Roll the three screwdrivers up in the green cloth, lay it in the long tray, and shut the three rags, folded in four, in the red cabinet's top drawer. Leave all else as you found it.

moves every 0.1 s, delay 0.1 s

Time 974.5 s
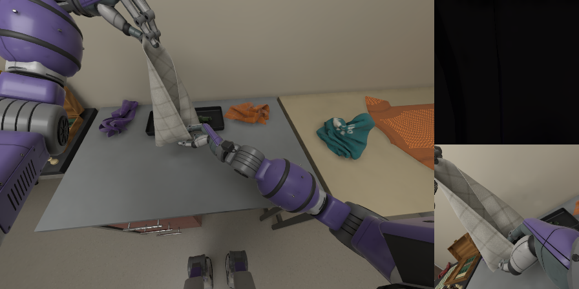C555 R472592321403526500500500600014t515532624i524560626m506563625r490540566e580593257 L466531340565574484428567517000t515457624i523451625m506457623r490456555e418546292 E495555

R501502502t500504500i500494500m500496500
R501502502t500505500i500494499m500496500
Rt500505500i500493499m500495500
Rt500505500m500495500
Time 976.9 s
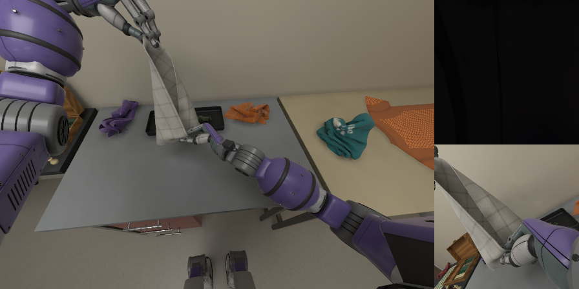C555 R472593322403526500500500600000t515541625i523548625m508551626r490543556e581593257 L466531340565574485428567517000t515457624i523451625m506457623r490456555e418546291 E495555

R515492502504501493500 L493500497498489499500
R520490502505501491500 L490501496497486499500
R523488503506501490500e523482509 L489501495496484499500
R523486503506501489500 L489502494496484499500e476515477
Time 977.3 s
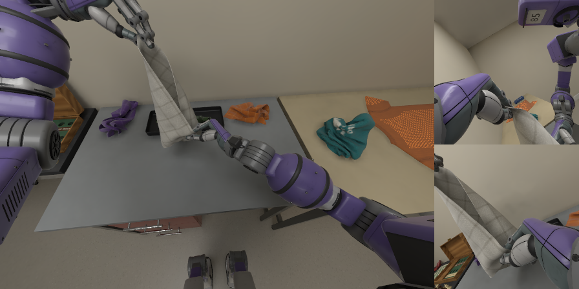C555 R479590323407536503501494600000t515541625i523548625m508551626r490543555e586589258 L463531339567574493426568502000t516457624i523451625m506457623r490456555e412551287 E495555

R521485503506501489500 L488502495496484499500
R519484503506501489500 L488502495496483499500
R517485503506501489500 L488502494496483499500
R515484503507501489500 L488502494496484499500
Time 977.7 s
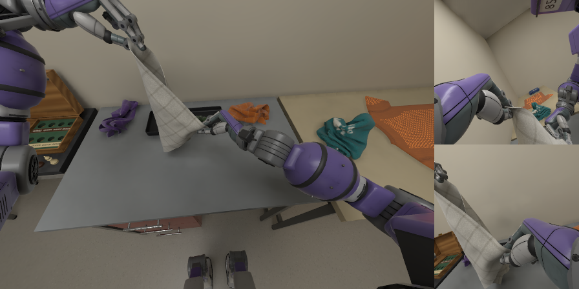C555 R489584324414550509501484599000t515541625i524548625m508551626r490543555e595581262 L458531337568573506429568480000t516457624i523450625m506457623r490456555e402557276 E495555

R513483504507501488500 L487504494496484499500
R512482504507501488500 L487505494496483499500
R512481504507501487500 L487506494496483499500
R511480504507501487500 L487507493496483499500
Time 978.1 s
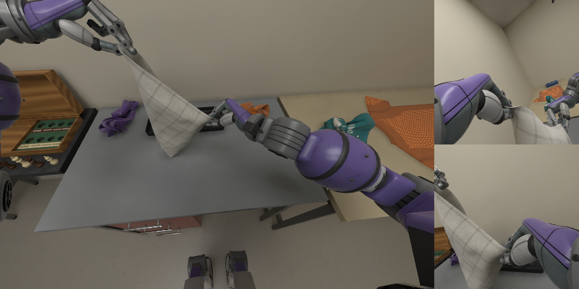C555 R495577326424563516499474597000t515541625i524548625m508551626r490543555e599575267 L452533335566573518437567460000t516457624i523450626m506457623r490456555e395561265 E495555

R509479504507501488500 L487508493496483500500
R507479504507501488500 L487509494496484500500
R506480504507501487500 L488510494496484499500
R504481504507501487500e495485519 L489511494496483499500
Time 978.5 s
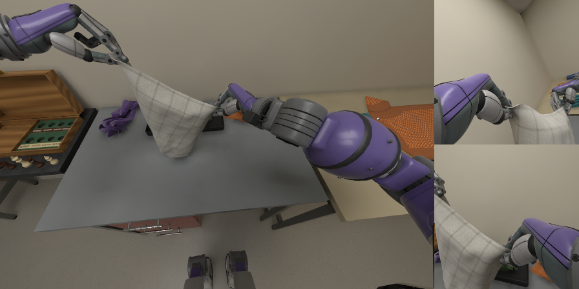C555 R499568328437574524495465594000t515541625i524548625m508552626r490543555e600568273 L447537332561574530450564442000t516457624i523450626m506457623r490456555e387562252 E495555

R502481504507501488500e493486520 L491511493496483500500
R501481503507501488500e490487520 L492512493496483500500
R500483502507502487500e488489520 L492513494496484499500
R500482503508502486500 L493514494496484499500
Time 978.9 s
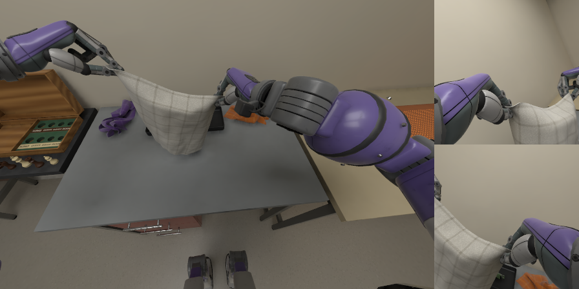C555 R501561330452581533490457590000t515542625i524548625m508552626r490543555e597562281 L442542330552576539467561428000t516457624i523450626m506457623r490456555e382559238 E495555

R499484503508501487500 L494516493496484500500
R499484502507501487500i495485493 L495518493496483500500
R499485501506501488500 L496517494496484500500
R498489501505501491500 L496512496497488499500e504510493
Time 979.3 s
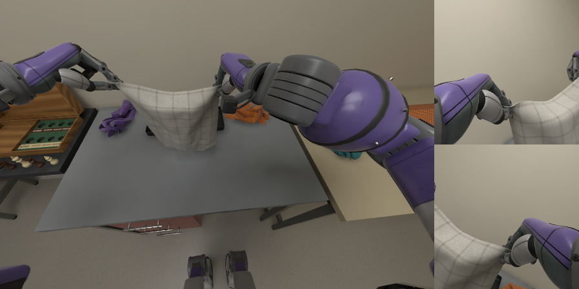C555 R501554331468585543482450585000t515542625i524548625m508552626r490543555e591557289 L440549328543578546486556419000t516457624i523450626m506458623r490456555e380559229 E495555

R498493501504501494500 L497508497498492500500e503507496
L499504499e501503498
L500501500e500501500
hold
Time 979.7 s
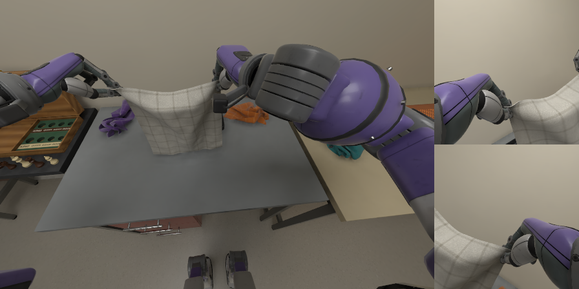C555 R501552332475585547480448583000t515542625i524548625m508552626r490543555e587555293 L438552327538579549494555416000t516457624i523450626m506458623r490456555e382562227 E495555

hold
R500499500
hold
hold
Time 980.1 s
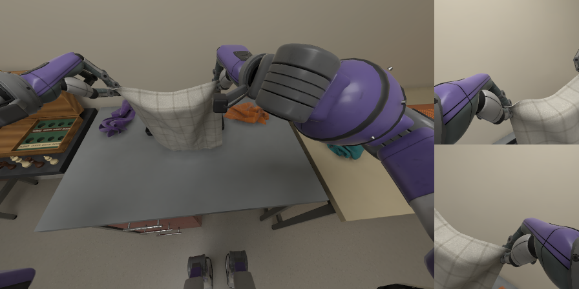C555 R501551332475585547480448583000t515542625i524548625m508552626r490543555e587555293 L438552327538579549494555416000t516457624i523450626m506458623r490456555e382562227 E495555

hold
hold
hold
hold
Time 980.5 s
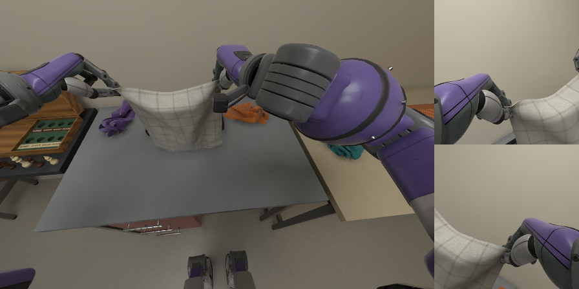C555 R501551332475585547480448583000t515542625i524548625m508552626r490543555e587555293 L438552327538579549494555416000t516457624i523450626m506458623r490456555e382562227 E495555

hold
hold
hold
hold
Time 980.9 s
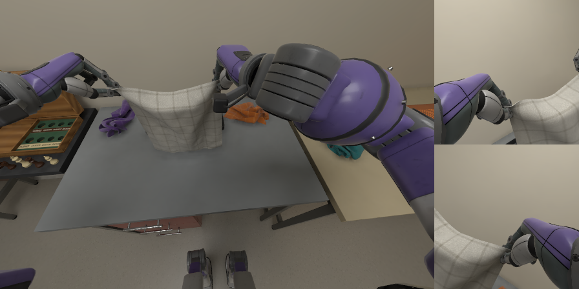C555 R501551332475585547480448583000t515542625i524548625m508552626r490543555e587555293 L438552327538579549494555416000t516457624i523450626m506458623r490456555e382562227 E495555

hold
hold
hold
hold
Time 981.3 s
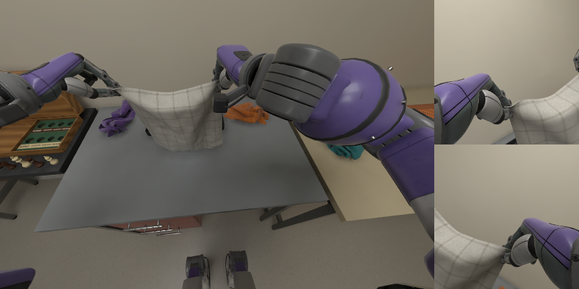C555 R501551332475585547480448583000t515542625i524548625m508552626r490543555e587555293 L438552327538579549494555416000t516457624i523450626m506458623r490456555e382562227 E495555

B494501500
B480504501
R500499498 B465508502
B456510502
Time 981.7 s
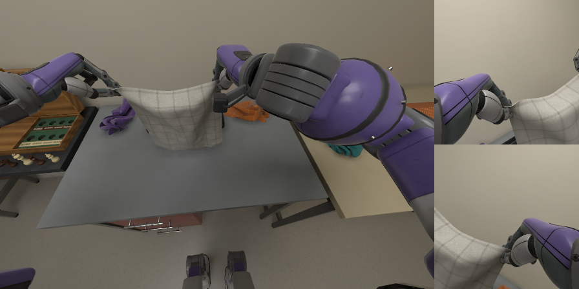C555 R501552332475585546480448583000t515542625i524548625m508552626r490543555e587554293 L438552326538579548494554416000t516457624i523449626m506458623r490456555e382562227 E495555

L499498495501499499500 B456510502
B464508502
B480504501
hold
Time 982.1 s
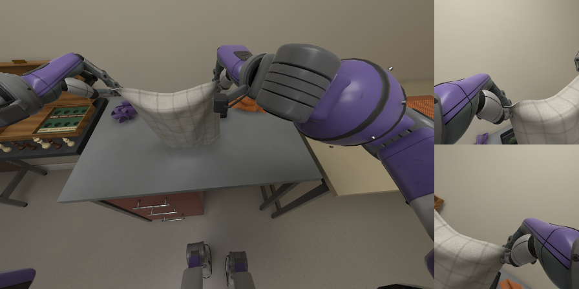C555 R501551332475584547480448583000t515542625i524548625m508552626r490543555e588555295 L439551327538578549495555417000t516457624i523450626m506458623r490456555e382563230 E495555

hold
hold
hold
hold
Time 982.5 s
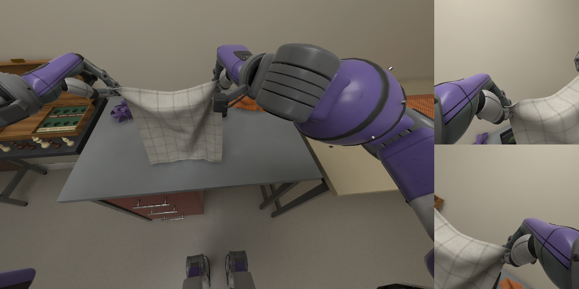C555 R501552332475585547480448583000t515542625i524548625m508552626r490543555e587555292 L438552327538578549495555416000t516457624i523449626m506458623r490456555e382563227 E495555

hold
hold
hold
hold
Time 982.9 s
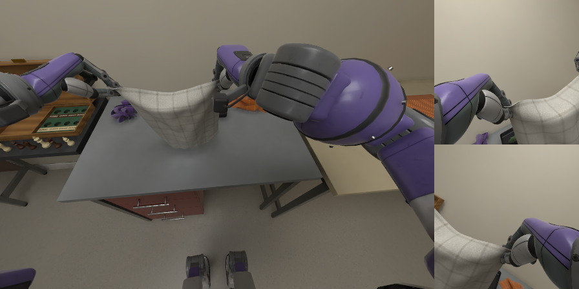C555 R501552332475585547480448583000t515542625i524548625m508552626r490543555e587555293 L438552327538578549495555417000t516457624i523449626m506458623r490456555e382563227 E495555

hold
hold
hold
hold
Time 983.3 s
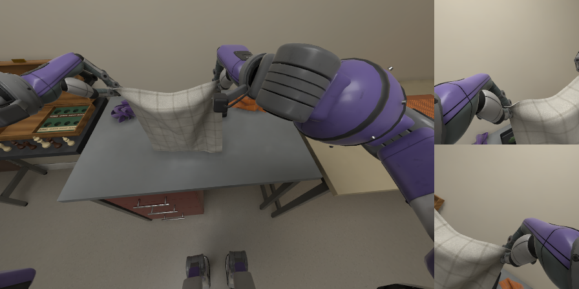C555 R501551332475585547480448583000t515542625i524548625m508552626r490543555e587555293 L438552327538578549495555417000t516457624i523449626m506458623r490456555e382563227 E495555

hold
hold
hold
hold
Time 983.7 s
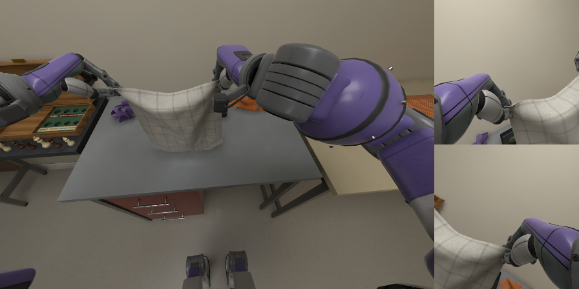C555 R501551332475585547480448583000t515542625i524548625m508552626r490543555e587555293 L438552327538578549495555417000t516457624i523449626m506458623r490456555e382563227 E495555

hold
hold
hold
hold
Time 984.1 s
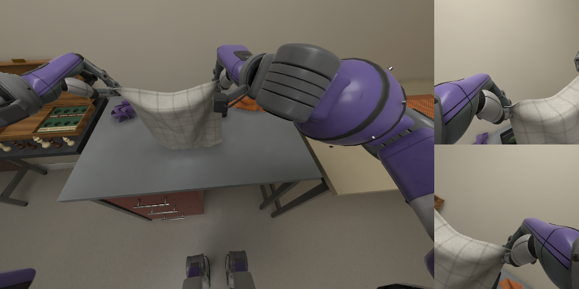C555 R501551332475585547480448583000t515542625i524548625m508552626r490543555e587555293 L438552327538578549495555417000t516457624i523449626m506458623r490456555e382563227 E495555

hold
hold
hold
hold
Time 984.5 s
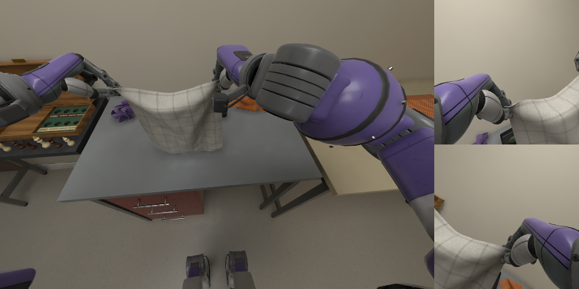C555 R501551332475585547480448583000t515542625i524548625m508552626r490543555e587555293 L438552327538578549495555417000t516457624i523449626m506458623r490456555e382563227 E495555

hold
hold
hold
hold
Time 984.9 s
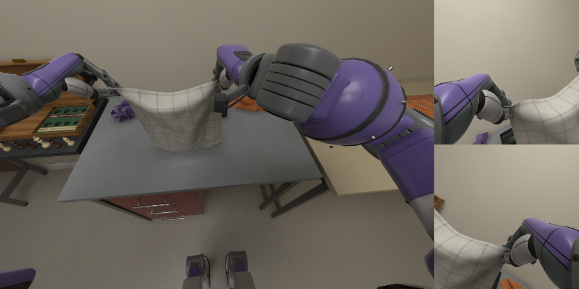C555 R501551332475585547480448583000t515542625i524548625m508552626r490543555e587555293 L438552327538578549495555417000t516457624i523449626m506458623r490456555e382563227 E495555

hold
hold
hold
hold
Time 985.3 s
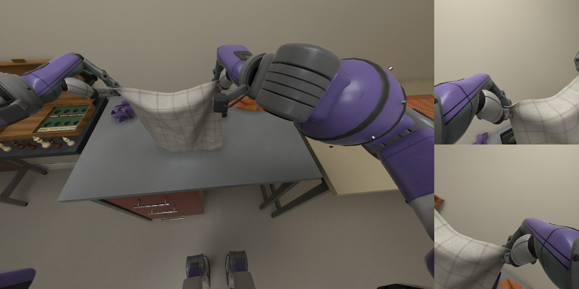C555 R501551332475585547480448583000t515542625i524548625m508552626r490543555e587555293 L438552327538578549495555417000t516457624i523449626m506458623r490456555e382563227 E495555

hold
hold
hold
hold
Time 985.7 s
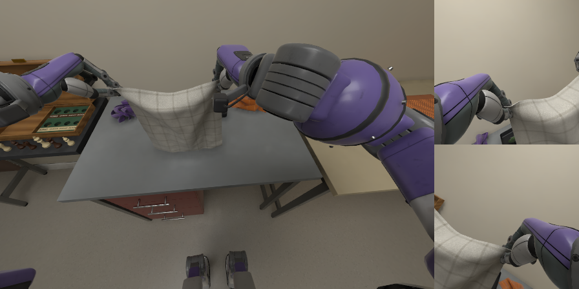C555 R501551332475585547480448583000t515542625i524548625m508552626r490543555e587555293 L438552327538578549495555417000t516457624i523449626m506458623r490456555e382563227 E495555

hold
hold
hold
hold
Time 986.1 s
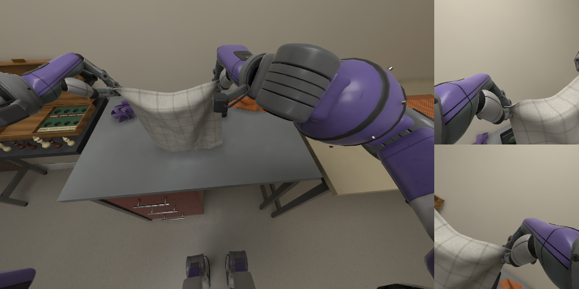C555 R501551332475585547480448583000t515542625i524548625m508552626r490543555e587555293 L438552327538578549495555417000t516457624i523449626m506458623r490456555e382563227 E495555

hold
hold
hold
hold
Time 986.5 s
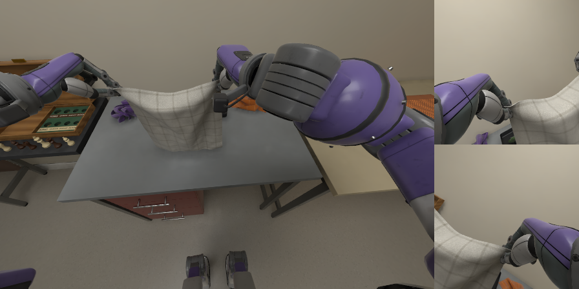C555 R501551332475585547480448583000t515542625i524548625m508552626r490543555e587555293 L438552327538578549495555417000t516457624i523449626m506458623r490456555e382563227 E495555

hold
hold
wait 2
R503505500 L502505500
R506511501 L504511501
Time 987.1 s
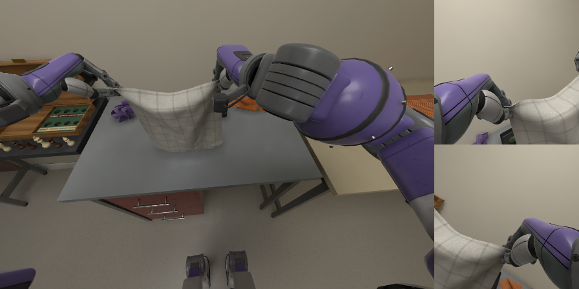C555 R501551332475585547480448583000t515542625i524548625m508552626r490543555e587555293 L438552327538578549495555417000t516457624i523449626m506458623r490456555e382563227 E495555

R509515502 L505515502500501500500
R509517503 L504516503
R505516504 L502516505
R502515506 L501515507
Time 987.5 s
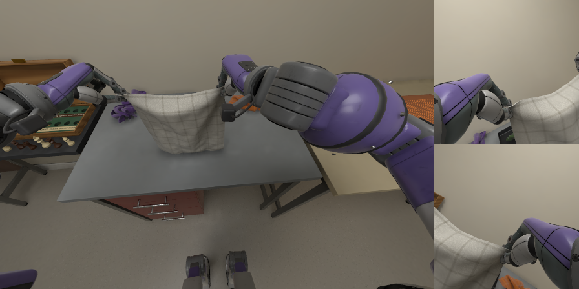C555 R504557333475585547480448583000t515542625i524548625m508552626r490543555e592557288 L440557327539578549494555417000t516457624i523450626m506458623r490456555e384566226 E495555

R500514511 L500513512
R499512516 L499512516
R499511519 L498511519
R499511520e499500501 L498511519
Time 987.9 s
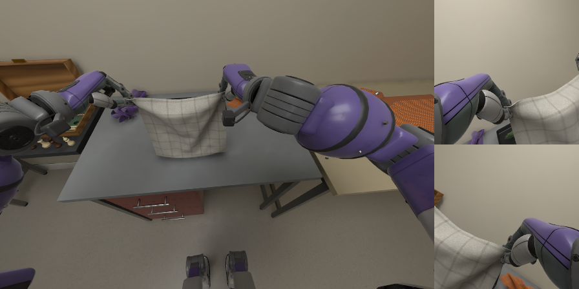C555 R504563337475585547480448583000t515542625i524548625m508552626r490543555e593560286 L440563332539578549494555417000t516457624i523449626m506458623r490456555e386569229 E495555

R498510519e498500502 L498511518
R499510518e497502501 L498511518
R499510517e497503500 L499510517
R499511517e496503500 L499510518
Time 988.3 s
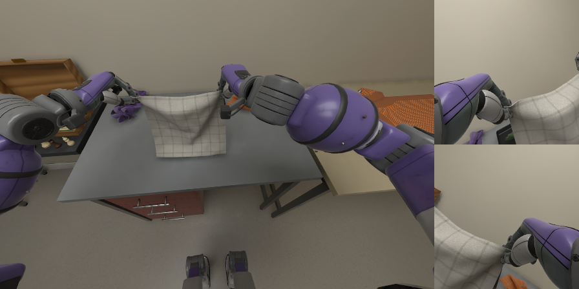C555 R504567345475585547480448583000t515542625i524548625m508552626r490543555e592560286 L440567340539578549494555417000t516457624i523449626m506458623r490456555e388571234 E495555

R498509517e495502502 L498509518
R498509517 L498510517
R499508514 L499508514
R500505510 L499505510
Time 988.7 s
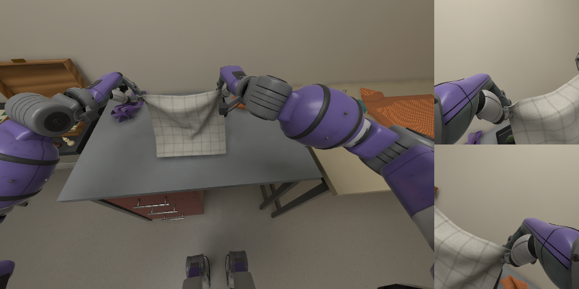C555 R503572352475585547480448583000t515542625i524548625m508552626r490543555e591561287 L439572347539578549494555417000t516457624i523449626m506458623r490456555e391573239 E495555

R500503506 L500503505
hold
hold
hold
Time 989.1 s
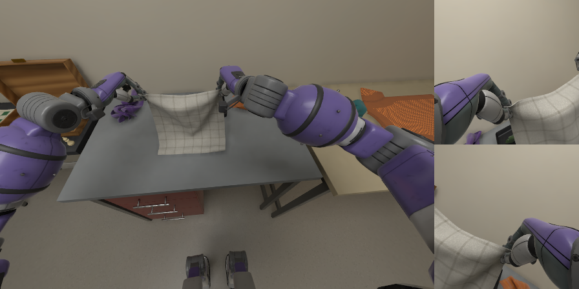C555 R503573356475585547480448583000t515542625i524548625m508552626r490543555e590562287 L439573350539578549494555417000t516457624i523449626m506458623r490456555e392574241 E495555

hold
hold
hold
hold
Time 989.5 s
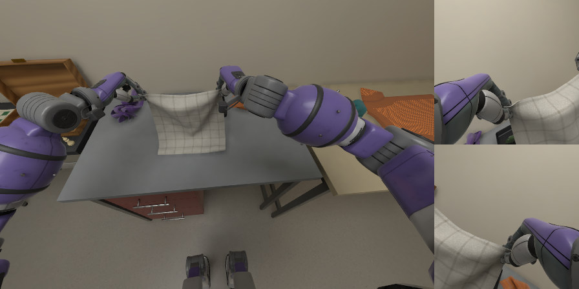C555 R503573355475585547480448583000t515542625i524548625m508552626r490543555e590562287 L439573350539578549494555417000t516457624i523449626m506458623r490456555e392574241 E495555

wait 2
L499500501
R500503503 L499503504
R500507507 L498507507
R499510511 L498510511
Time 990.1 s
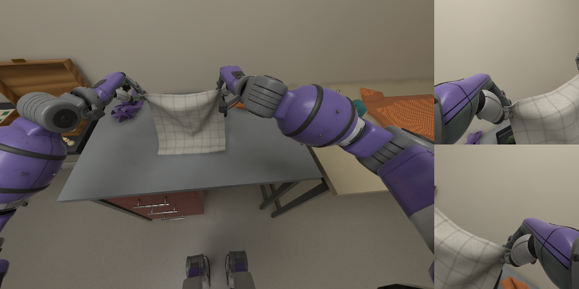C555 R503574356475585547480448583000t515542625i524548625m508552626r490543555e590562287 L439574351539578549494555417000t516457624i523449626m506458623r490456555e392574242 E495555

R499512514 L498512513
R500514514 L498513514
R500515514 L498515514
R499514513 L498514514
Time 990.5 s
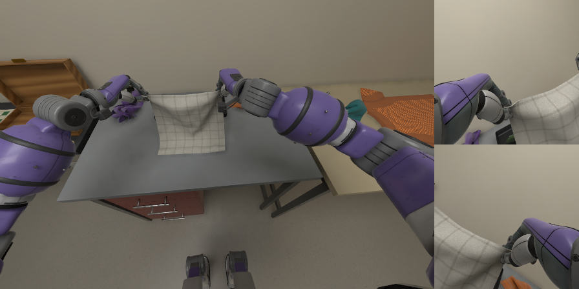C555 R503579361475585547480448583000t515542625i524548625m508552626r490543555e588564287 L438579356539578549494555416000t516457624i523449626m506458623r490456555e394575245 E495555

R499514513 L499515513
R500514513 L499514513
R499514513e494501502 L499514513
R499515513 L499514513
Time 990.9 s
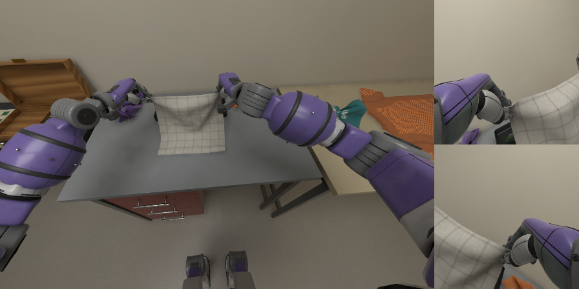C555 R502585367475585547480448583000t515542625i524548625m508552626r490543555e586566287 L437585362539578549494555417000t516457624i523449626m506458623r490456555e396576248 E495555

R499514512 L498515512
R499516511 L499517512
R499514511 L499514511
R500513510 L499512509
